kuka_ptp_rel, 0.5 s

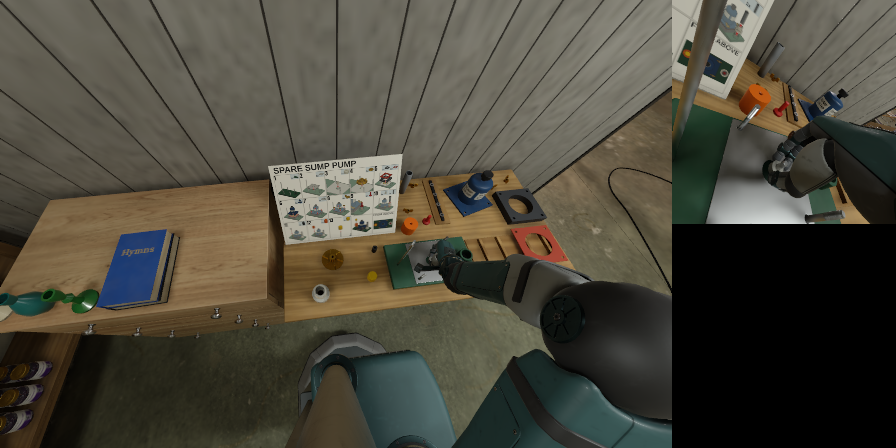R joints -59 39 122 -21 0, 309 451 899, 2 4 -100, 51 86 5, 12, tips 15 33 124, 24 60 125, 6 59 125. Torso joints 703. Base. Head 83 62. Camera -52 237 1635, 6 47 -88, 99 -12 0

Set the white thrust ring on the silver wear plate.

PTP_REL {A1 -0.02, A2 0.77, A3 -0.26, A4 -0.51, A5 0.01}
GRIP(10.8)
SET_thumb({thumb_x -1.0, thumb_y -10.7, thumb_z 3.2})
SET_index({index_x 1.1, index_y 6.0, index_z 1.7})
SET_middle({middle_x 0.1, middle_y 3.9, middle_z 1.3})
